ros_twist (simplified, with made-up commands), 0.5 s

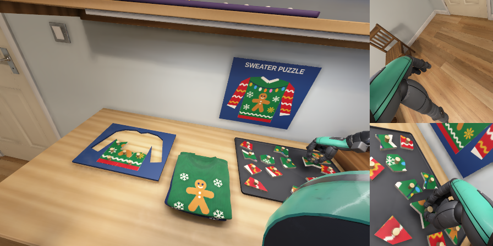R 190 -767 65, 0 0 -100, 98 -17 0, 5, tips 15 36 124, 24 56 126, 6 57 125, -10 40 63, -21 39 57. L 300 520 167, 1 -1 -100, -91 -41 0, 96, tips 15 12 123, 21 -106 124, 4 -106 125, -13 -107 122, -28 -104 102. Base. Head -34 27. Camera 141 -52 495, 66 -50 -56, -55 -83 8

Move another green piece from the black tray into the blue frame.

right_twist: {linear: {x: 0.161, y: 0.208, z: 0.071}, angular: {x: -0.01, y: 0.00, z: 0.00}}
right_gripper: {position: 0.001}
right_thumb: {thumb_x: 0.000, thumb_y: 0.000, thumb_z: 0.000}
right_index: {index_x: 0.000, index_y: 0.000, index_z: 0.000}
right_middle: {middle_x: 0.000, middle_y: 0.000, middle_z: 0.000}
right_ring: {ring_x: 0.000, ring_y: 0.000, ring_z: 0.000}
right_little: {little_x: 0.000, little_y: 0.000, little_z: 0.000}
left_twist: {linear: {x: 0.000, y: 0.000, z: 0.000}, angular: {x: 0.00, y: 0.00, z: 0.00}}
left_gripper: {position: 0.096}
left_thumb: {thumb_x: 0.000, thumb_y: 0.000, thumb_z: 0.000}
left_index: {index_x: 0.000, index_y: 0.000, index_z: 0.000}
left_middle: {middle_x: 0.000, middle_y: 0.000, middle_z: 0.000}
left_ring: {ring_x: 0.000, ring_y: 0.000, ring_z: 0.000}
left_little: {little_x: 0.000, little_y: 0.000, little_z: 0.000}
cmd_vel: {linear: {x: 0.000, y: 0.000}, angular: {z: 0.000}}
head: {pan: 0.00, tilt: 0.00}
